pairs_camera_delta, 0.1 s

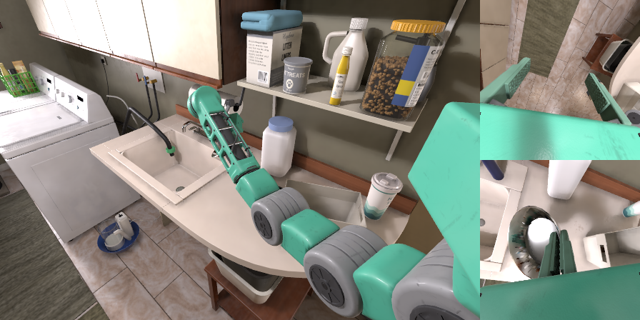R -2 -71 876, 41 38 83, 91 -13 -39, 4. L -392 214 192, -2 78 63, 52 -53 67, 104. Base. Head -79 36. Camera 765, 0 -81 -58

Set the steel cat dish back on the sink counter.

R: position x=-24 y=+38 z=+44 rotation rx=+4.5 ry=-7.4 rz=+13.8 grip=-4 | L: position x=+0 y=+0 z=+0 rotation rx=+0.0 ry=+0.0 rz=-0.1 | base forward=+0 left=+0 turn_left=+0.0
